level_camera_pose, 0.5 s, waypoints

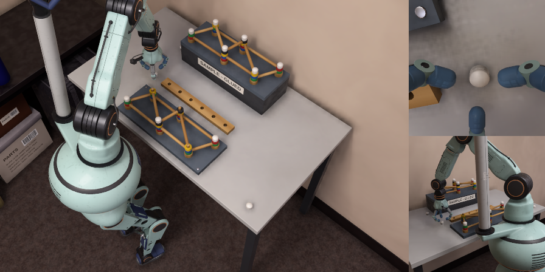R -230 1541 1363, -1 100 -1, -6 1 100, 46, tips 0 -31 132, 27 15 133, -27 16 133. Base. Camera 1576, 0 83 55, 100 1 0
R443885591499600499494501600046t500500500i500500500m500500500 B500500500

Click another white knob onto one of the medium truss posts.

R443888592500600500494500600047m499500500
